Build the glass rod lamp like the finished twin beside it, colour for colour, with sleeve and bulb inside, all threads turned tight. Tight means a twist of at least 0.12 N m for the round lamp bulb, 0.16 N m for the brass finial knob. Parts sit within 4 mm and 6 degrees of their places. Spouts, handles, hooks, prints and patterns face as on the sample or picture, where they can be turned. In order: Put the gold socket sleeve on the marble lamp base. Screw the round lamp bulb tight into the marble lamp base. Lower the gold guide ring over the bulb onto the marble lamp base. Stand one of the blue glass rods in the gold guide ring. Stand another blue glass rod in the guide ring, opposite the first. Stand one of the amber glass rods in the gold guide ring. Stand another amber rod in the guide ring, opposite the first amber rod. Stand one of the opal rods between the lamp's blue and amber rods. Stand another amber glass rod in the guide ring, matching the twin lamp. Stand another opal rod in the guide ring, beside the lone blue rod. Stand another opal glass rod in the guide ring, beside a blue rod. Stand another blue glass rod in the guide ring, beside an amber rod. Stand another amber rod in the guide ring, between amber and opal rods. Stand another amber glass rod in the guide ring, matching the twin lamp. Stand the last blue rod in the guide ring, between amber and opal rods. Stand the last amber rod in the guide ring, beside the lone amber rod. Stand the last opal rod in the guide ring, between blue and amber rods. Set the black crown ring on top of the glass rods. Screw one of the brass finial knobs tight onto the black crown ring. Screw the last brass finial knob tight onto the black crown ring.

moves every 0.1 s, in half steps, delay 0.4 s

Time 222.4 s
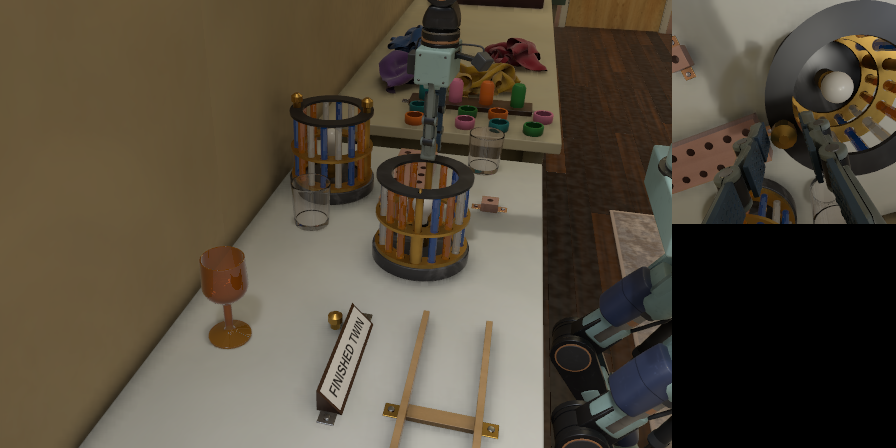C530 R542616522500600499494499400033e616501503

R500500500500388500500
R500500500500388500500
R500500500500386500500
R500500500500386500500e502500511
R500500500500388500500
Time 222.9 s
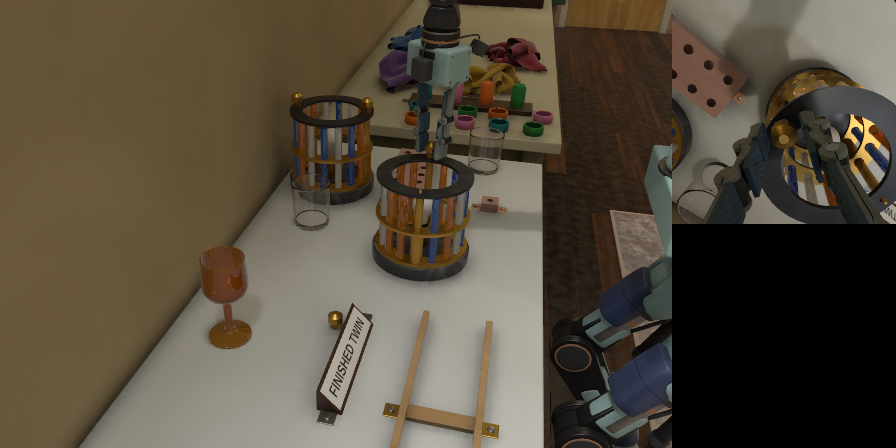C530 R542616522500600499584500446033e617501508

R500500500500386500500
R500500500500386500500
R500500500500388500500
R500500500500388500500
R500500500500412500500
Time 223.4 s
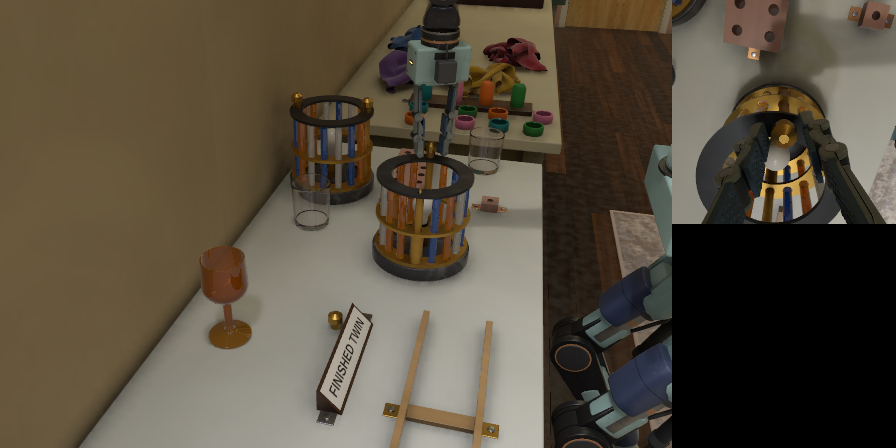C530 R542616523500600499588500548033e617501513

R500500500500458500500
hold
hold
R500500500500502500486
hold
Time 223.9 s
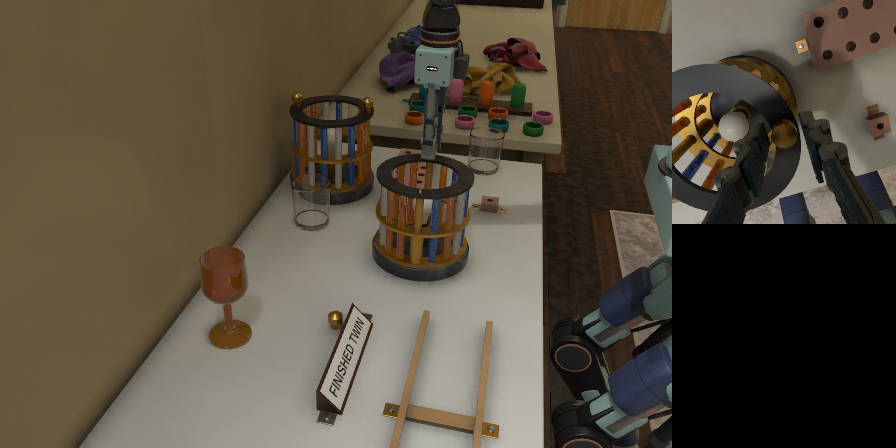C530 R542616523500600500525500597033e618502517

hold
hold
R500500500500508500500
R500500500500548500496
R500500500500590500500
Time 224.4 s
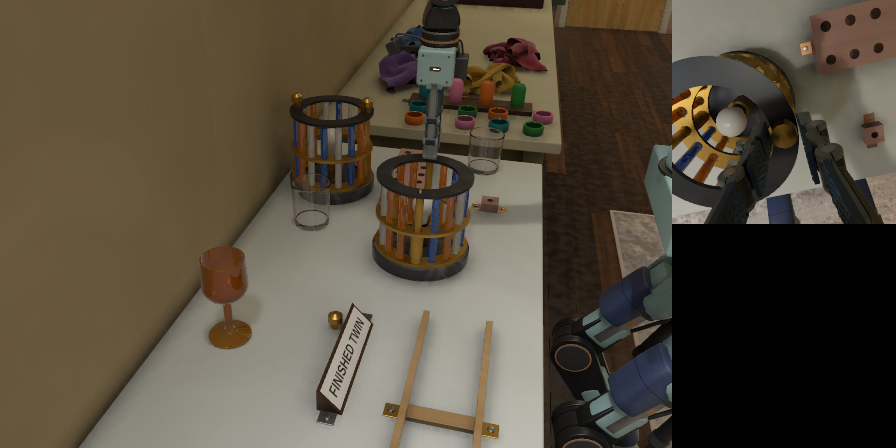C530 R542616523500600500525500597023e618502517

R500500500500608500500
R500500500500612500500
R500500500500612500500
R500500500500612500500
R500500500500614500500
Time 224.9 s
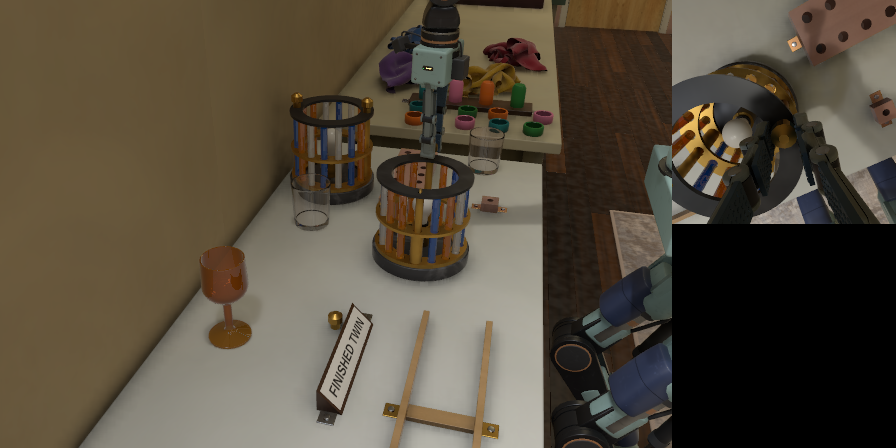C530 R542616523500600499565500576022e618501514

R500500500500612500500
R500500500500612500500
R500500500500612500500
R500500500500612500500
R500500500500614500500
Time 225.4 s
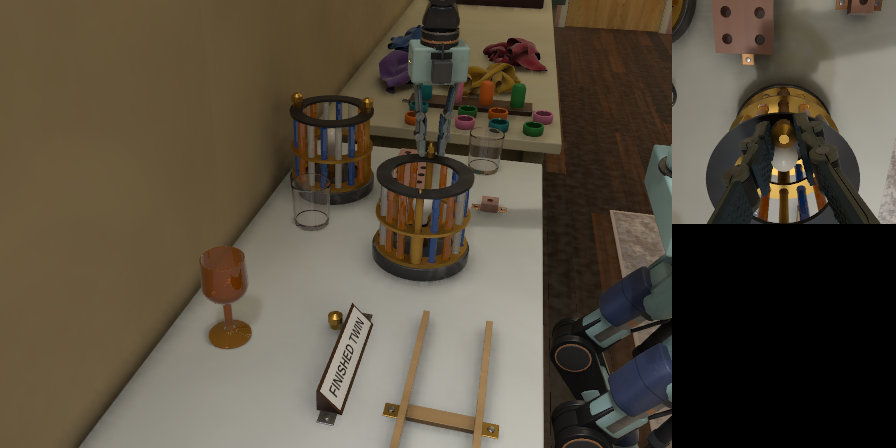C530 R542616523500600499596500470022e617501509

R500500500500614500500
R500500500500612500500
R500500500500612500500
R500500500500612500500
R500500500500614500500
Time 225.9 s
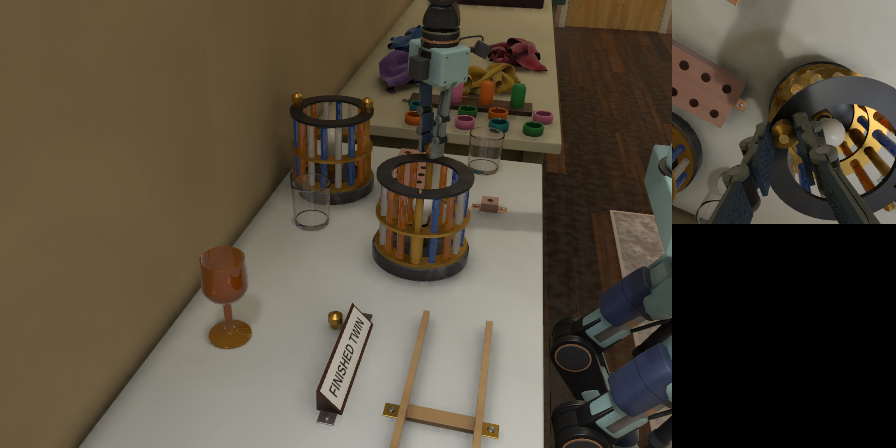C530 R542616523500600499520499402022e616501505

R500500500500612500500
R500500500499614498500e492504475
R500500500499612498500
R500500500500612500500
R502500499502612499500
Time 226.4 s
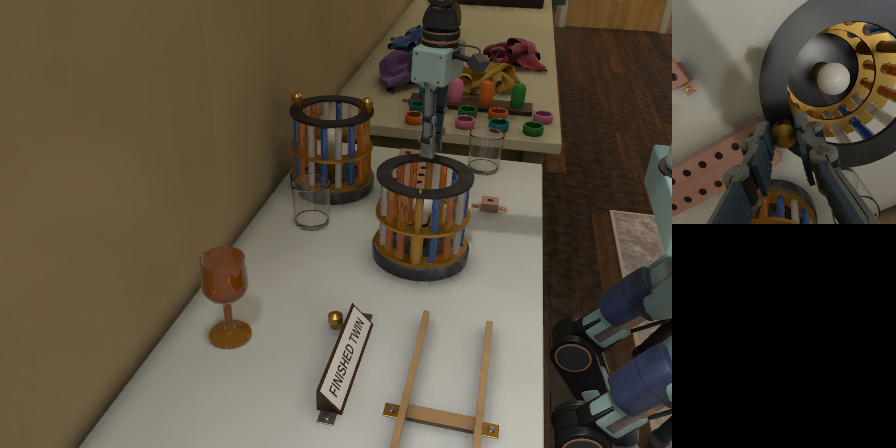C530 R542616523500600499431499427022e614501500

R500500500502614499500
R500500500500606500500
R500500500500564500500
hold
R500500500500504500500
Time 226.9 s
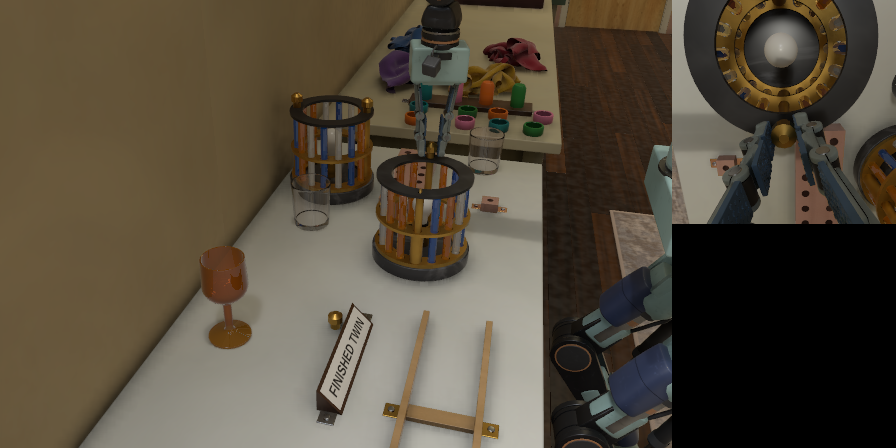C530 R542616523500600500406500535022e613502493

hold
hold
R500500500500498500511
hold
hold
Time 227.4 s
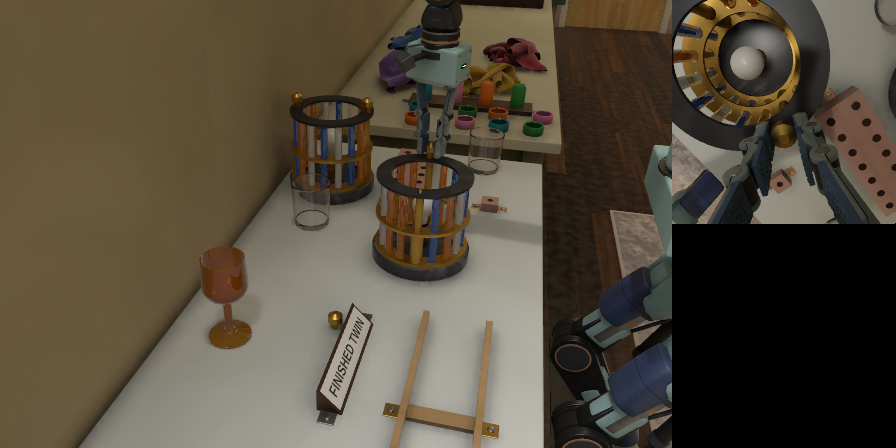C530 R542616523500600500420500560022e612502492

hold
R500500500500494500500
R500500500500454500500
R500500500500410500500
R500500500500390500500
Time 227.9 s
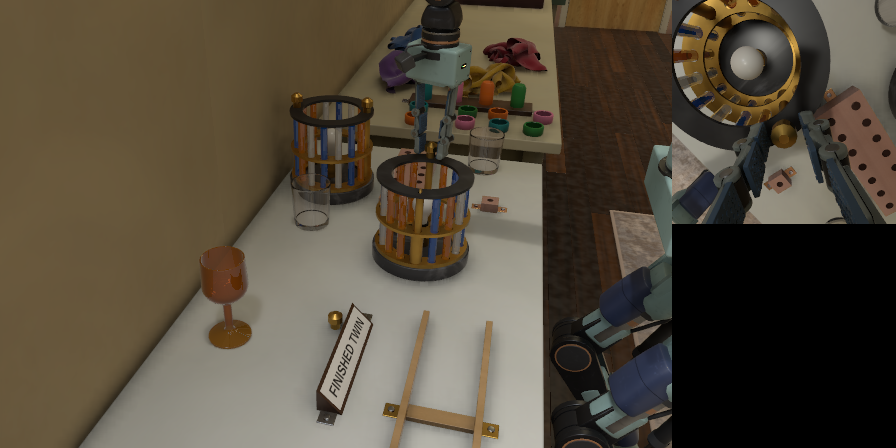C530 R542616523500600500420500560033e612502492

R500500500500388500500
R502500499500388500500
R502500499500388500500
R500500500500388500500
R500500500500386500500
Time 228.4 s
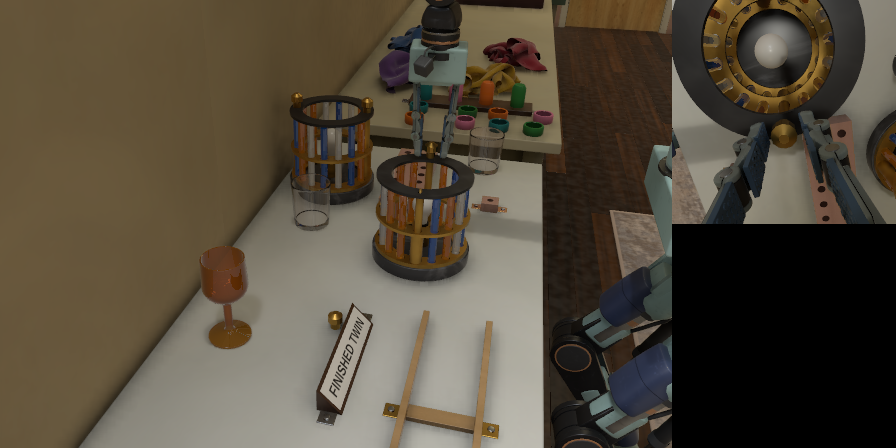C530 R542616523500600500400500498033e613501496

R500500500500388500500
R500500500500388500500
R498500501500386500500
R498500501500388500500
R500500500500388500500
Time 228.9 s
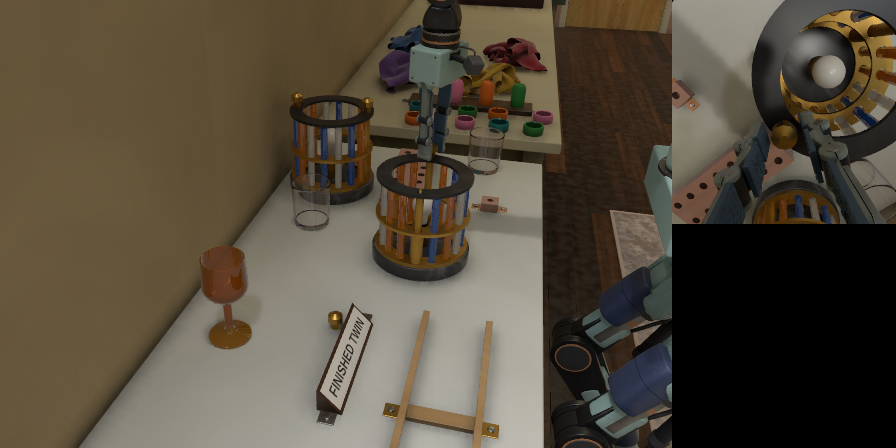C530 R542616522500600500463499407033e615501502

R500500500500388500500
R500500500500388500500
R500500500500388500500
R500500500500386500500
R500500500500388500500
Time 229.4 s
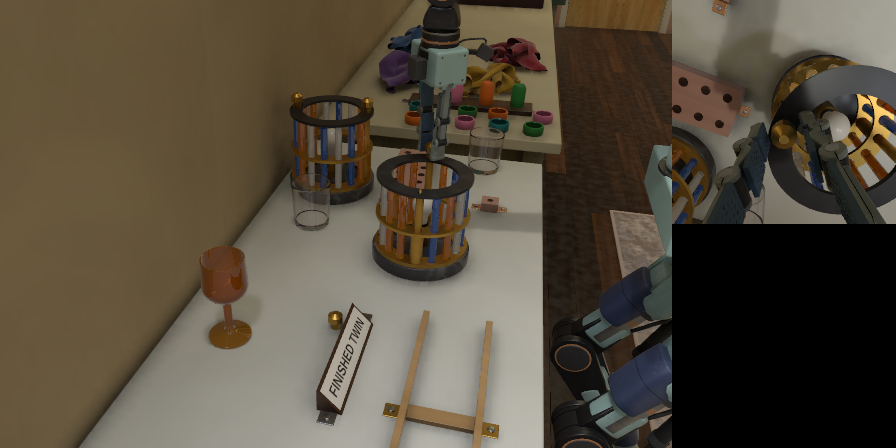C530 R542616523500600499555500416033e616501507

R500500500500388500500
R502500499500388500500
R502500499500386500500
R500500500500386500500
R500500500500388500500e502502515
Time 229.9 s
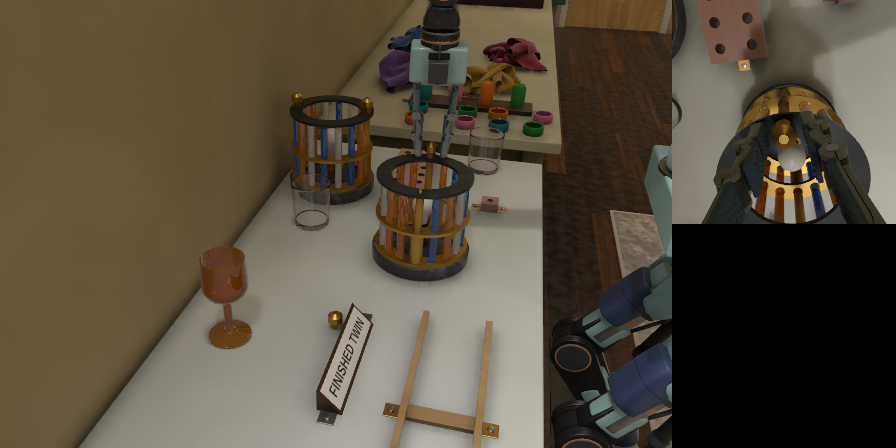C530 R542616522500600499600500507033e617501512

R500500500500396500500
R499500498500434500500
hold
R500500500
hold
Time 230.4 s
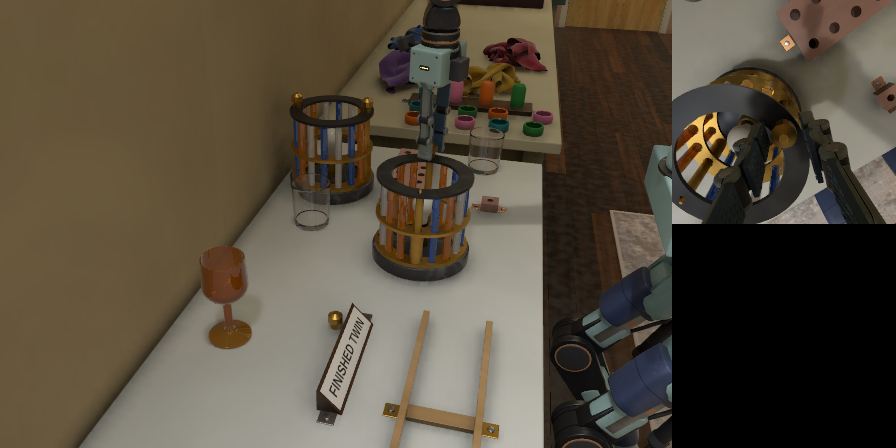C530 R542616522500600499543500590033e618502517

hold
hold
R500500500500500500486
hold
hold
hold
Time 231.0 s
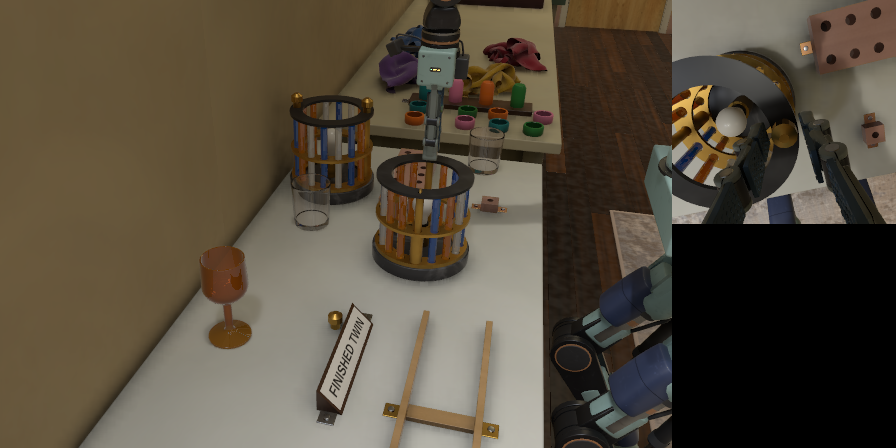C530 R542616522500600499525501597033e618502517

R500500500500524500500
R500500500500570500496
R500500500500602500500
R500500500500612500500
R500500500500612500500
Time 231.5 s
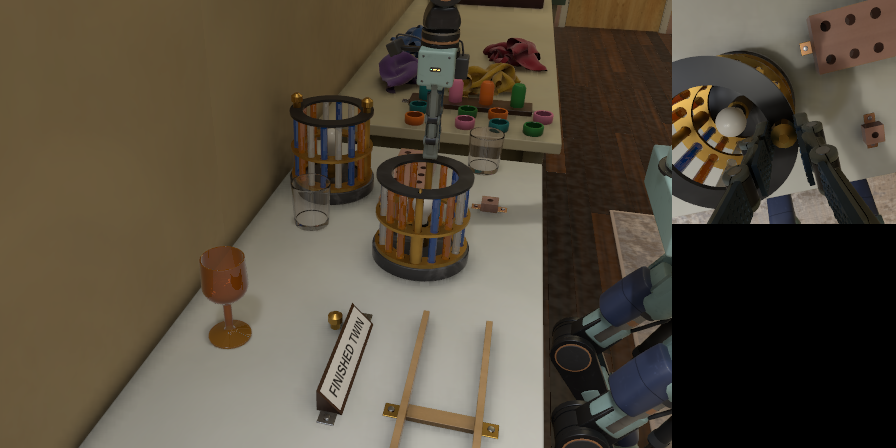C530 R542616523500600499527500596022e618502517

R500500500500614500500
R500500500500612500500
R500500500500614500500
R500500500500614500500
R500500500500612500500
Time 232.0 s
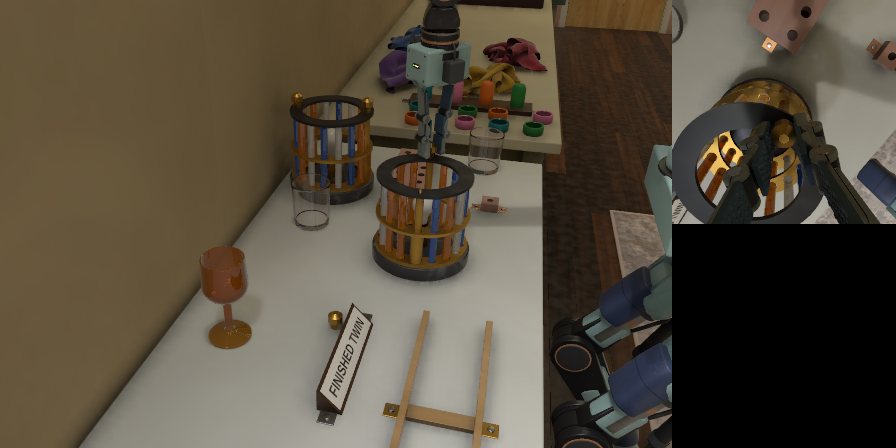C530 R542616522500600499597500523022e617501512

R500500500500612500500
R502500499500612500500
R502500499500614500500
R502500499500614500500
R502500499500614500500
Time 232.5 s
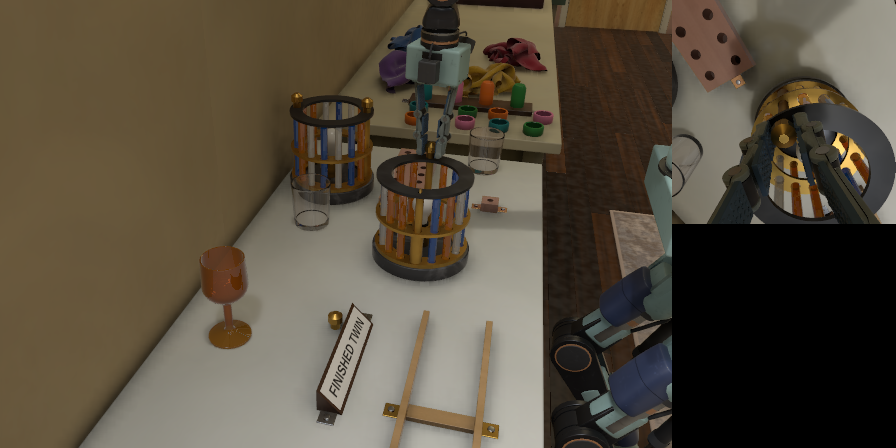C530 R542616522500600499567499426022e616501507

R502500499500612500500
R502500499500612500500
R502500499500614500500e492502475
R500500500500614500500
R500500500500616500500
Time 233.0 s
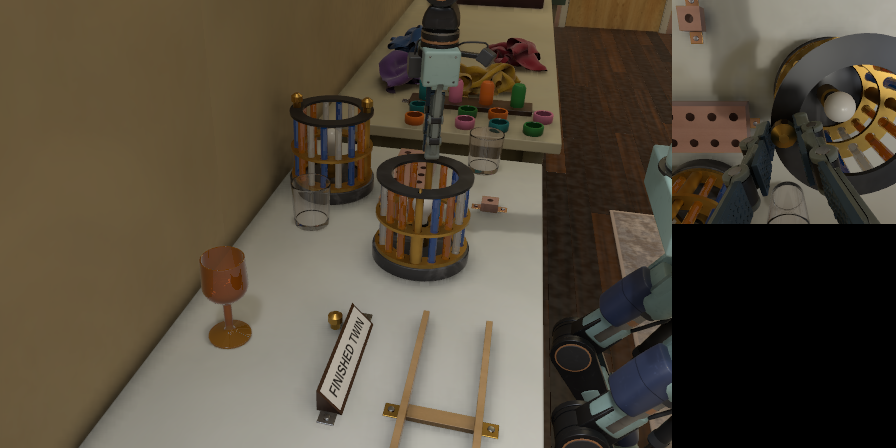C530 R542617523500600499478499402022e615501502

R500500500500616500500
R500500500500614500500
R501500502500614500500
R500500500500616500500
R500500500500590500500
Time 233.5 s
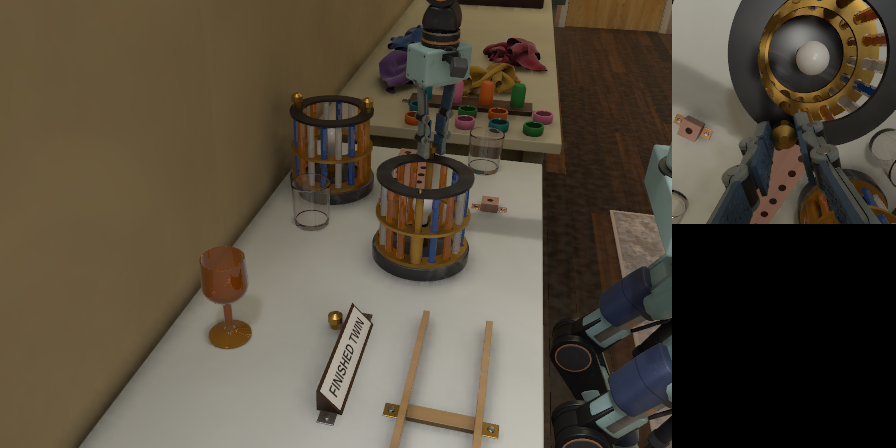C530 R542617522500600500402500481023e613501496

R500500500500546500500
hold
hold
R500500500500500500490
hold
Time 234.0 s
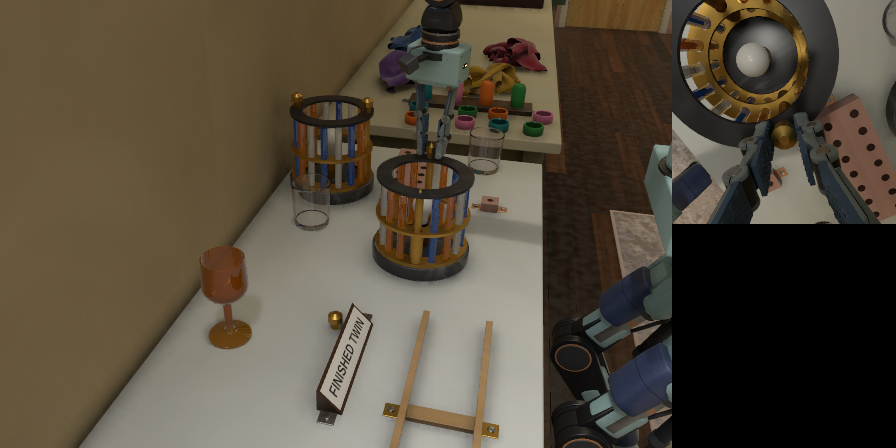C530 R542617522500600500419500559023e612502492

hold
hold
R500500500500504500500
R500500500500524500500
R500500500500542500500
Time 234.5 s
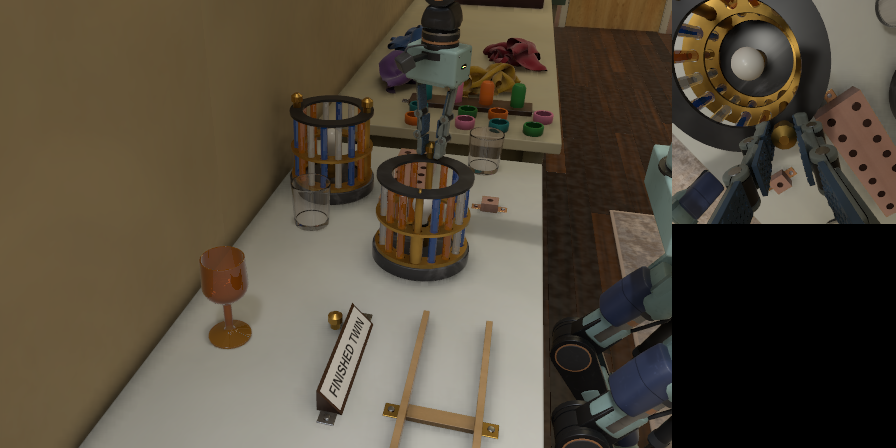C530 R542617522500600500420500560022e612502492

R500500500500534500500
hold
hold
hold
R498500501500502500518
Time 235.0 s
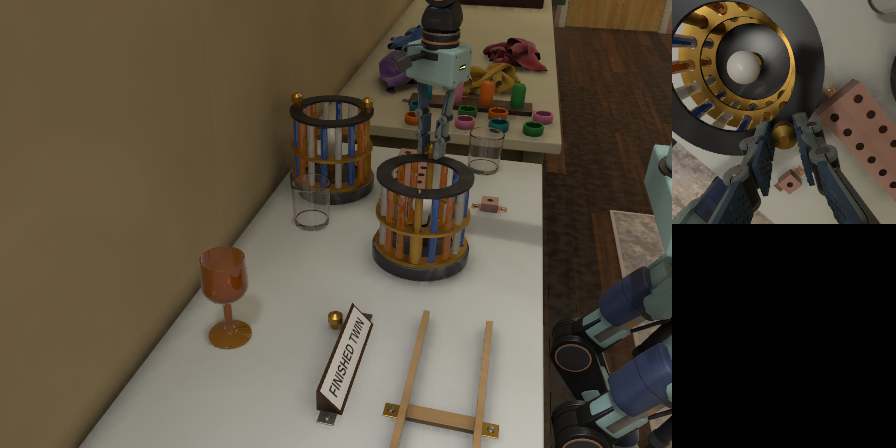C530 R542617522500600500433500574022e612502491

hold
hold
hold
hold
hold
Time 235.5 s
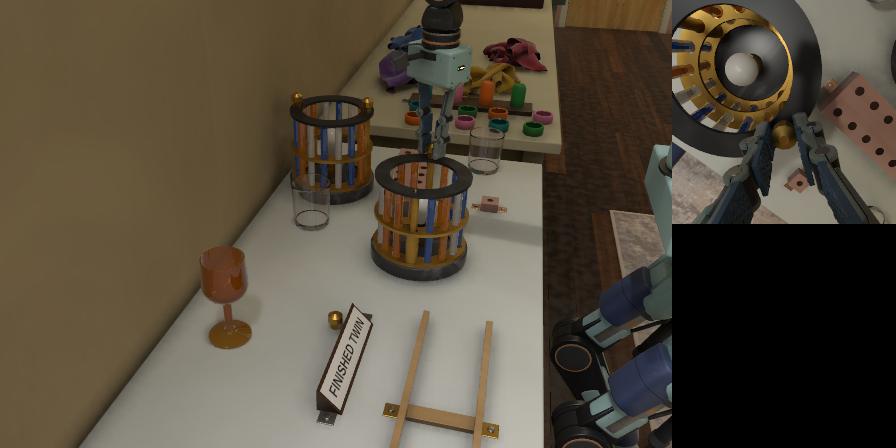C530 R542617522500600500434500575029e612502491

R500488500
R500462500
R497444495500494500500
R490448483500480500500
R475464461500466500500
R459482434500454500500
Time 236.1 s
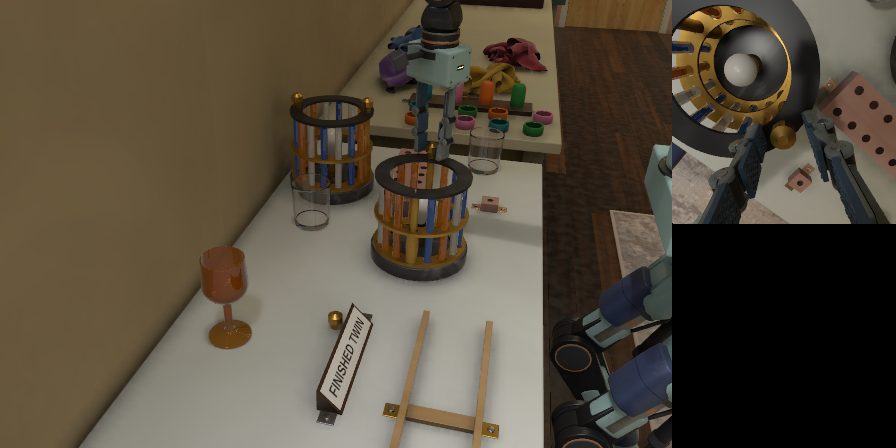C530 R542613522500600500434500575040e613501491

R447496417500446500500
R445508414500440500500
R445516414500436500500
R445522414500434500500
R446524416500432500500
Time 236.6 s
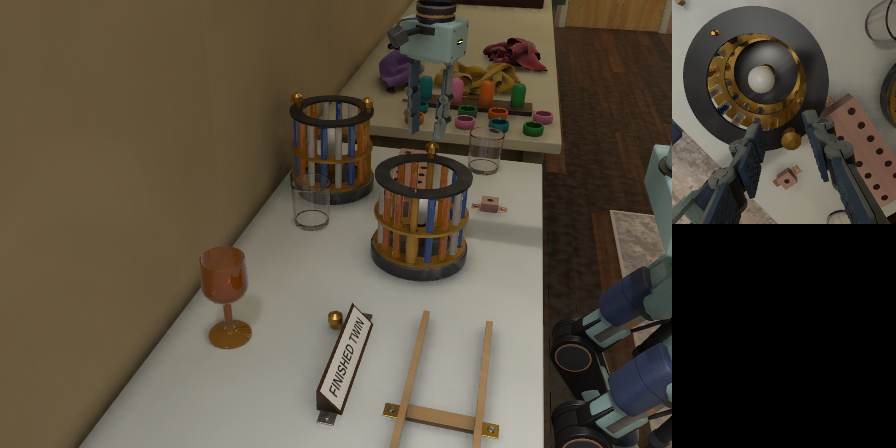C530 R534604509500600500413500549040e613502488

R446528416498430501500
R446532416498428501500
R447538417498428501500
R449542421498430501500
R450546423498432501500
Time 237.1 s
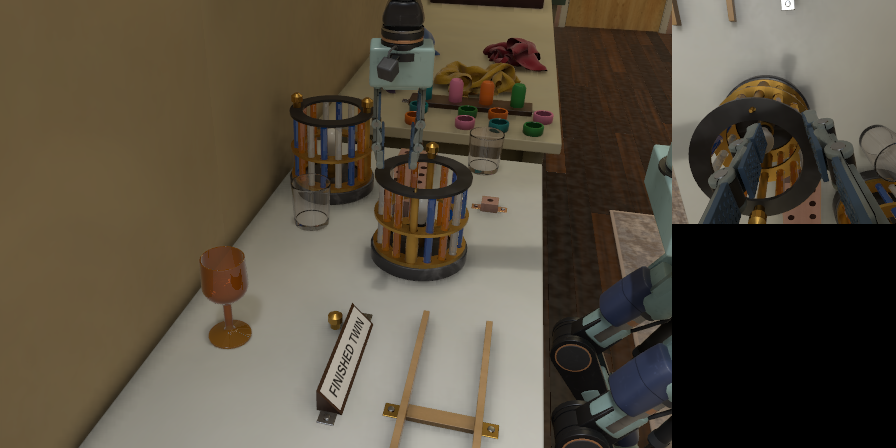C530 R519610486501600500401501487040e602510483

R451552424499434503500
R456562428499436503500
R462570439499442503500
R469580451498448501500
R479578468498458501500
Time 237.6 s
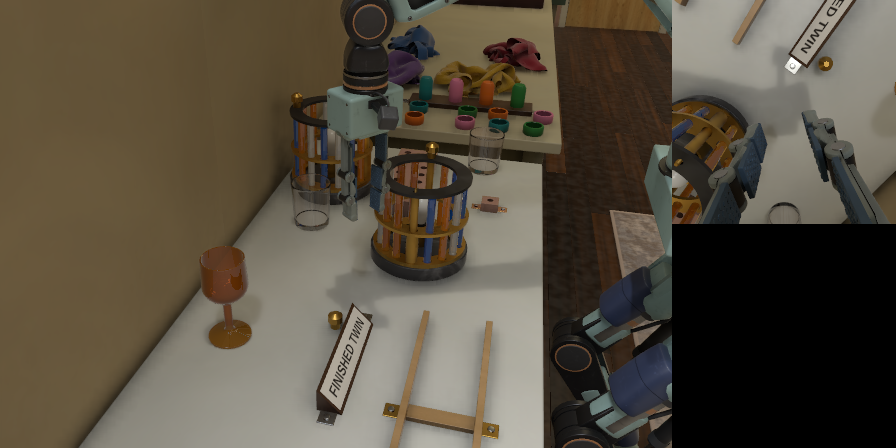C530 R507621466501600499425501433040e588524477

R490564487498476501500
R496542498499488503500
R500518500
hold
hold
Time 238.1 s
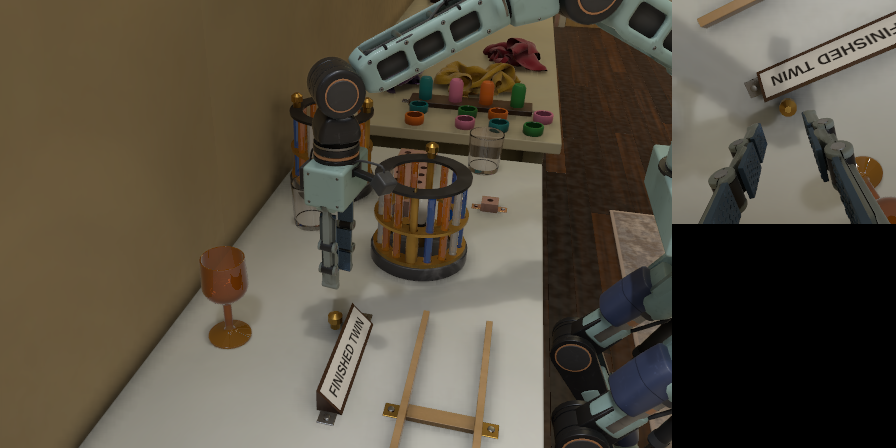C530 R499641453501600499464500407040e578541474

hold
R498522501
R498542501
R500556500
R500554500
